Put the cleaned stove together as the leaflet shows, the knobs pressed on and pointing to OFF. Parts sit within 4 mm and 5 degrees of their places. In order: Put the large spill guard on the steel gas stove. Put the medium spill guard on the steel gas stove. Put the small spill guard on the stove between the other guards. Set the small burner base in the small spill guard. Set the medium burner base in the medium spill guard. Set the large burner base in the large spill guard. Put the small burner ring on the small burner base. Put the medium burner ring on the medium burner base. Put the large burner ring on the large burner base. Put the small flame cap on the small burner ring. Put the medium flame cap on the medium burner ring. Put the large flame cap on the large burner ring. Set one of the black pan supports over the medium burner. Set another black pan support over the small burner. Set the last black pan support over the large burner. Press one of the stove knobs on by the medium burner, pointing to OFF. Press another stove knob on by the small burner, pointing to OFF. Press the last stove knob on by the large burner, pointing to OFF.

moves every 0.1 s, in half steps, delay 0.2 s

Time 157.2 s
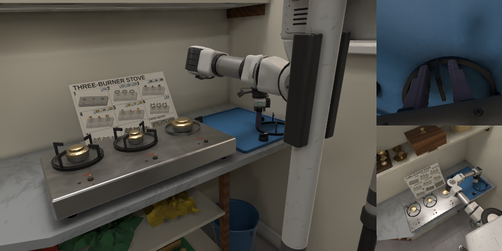C521 R574608523501600499522500598021e508526466

hold
R498498500
R498490500
R500482500
R502476500
R502478500
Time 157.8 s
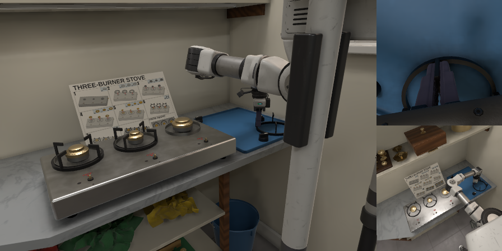C521 R574608523501600499522501598005e508525465

R500484500
hold
hold
R500498500499500496500
hold
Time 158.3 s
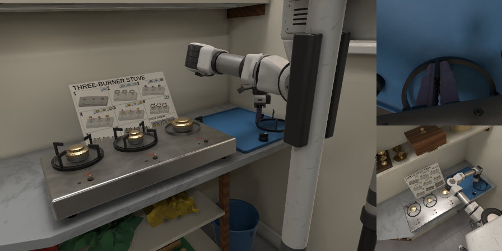C521 R574604523501600499522501598005e508523465

hold
hold
R487484495
R467470489
R436458480
R415456470
